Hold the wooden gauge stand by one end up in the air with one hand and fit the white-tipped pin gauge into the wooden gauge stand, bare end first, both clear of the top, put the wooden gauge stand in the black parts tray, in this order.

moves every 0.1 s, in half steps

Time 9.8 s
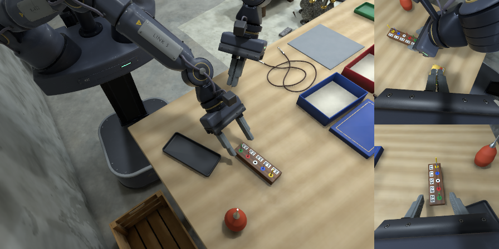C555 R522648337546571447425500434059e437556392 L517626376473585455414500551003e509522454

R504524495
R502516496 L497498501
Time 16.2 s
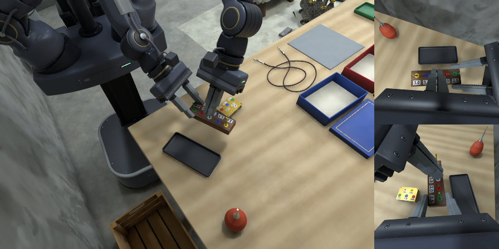C555 R493633360558571461444500417040e429538434 L500626352465585461425500566002e510527435

hold
hold
L497498501500500500512
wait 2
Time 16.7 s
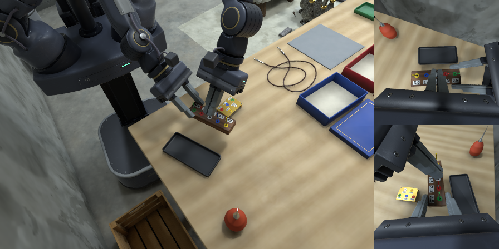C555 R493633360558571461444500417040e429538433 L500626352465585461425500566002e510527435

hold
R497496501499500497500
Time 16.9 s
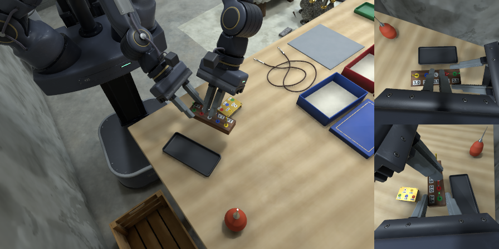C555 R493633360558571461444500417040e429538434 L500626352465585461425500566010e510527435

R497498501
L499496502
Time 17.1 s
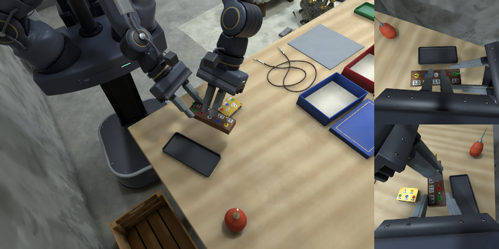C555 R493633360559570460444501417040e429539435 L500626352465585461425500566014e510527435

L500490504
L503480508
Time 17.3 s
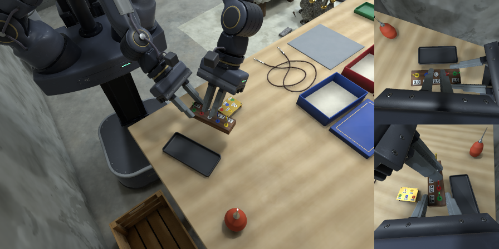C555 R493633360559570460444501417040e429539435 L500626352465585461425500566014e509527436

L505470513
L509454519498500499506
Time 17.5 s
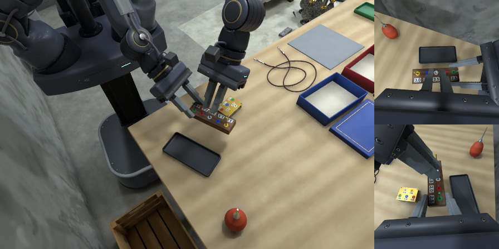C555 R493633360559571460444501417040e429539434 L501622353465585461425500566014e509525438

L512440527
L512432532500502500513
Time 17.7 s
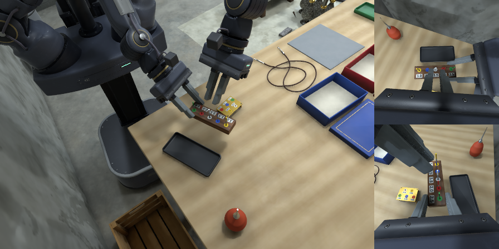C555 R493633360559571460444501417040e429539435 L503616356466585460425500566014e506522442

L512430533
L509442528500500500508
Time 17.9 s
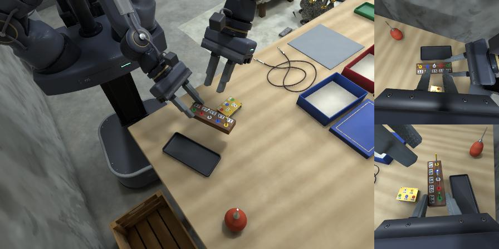C555 R493633360559571460444501417040e429539434 L505608360465585460425500566027e504518447

L506460520500500500500
L503476512
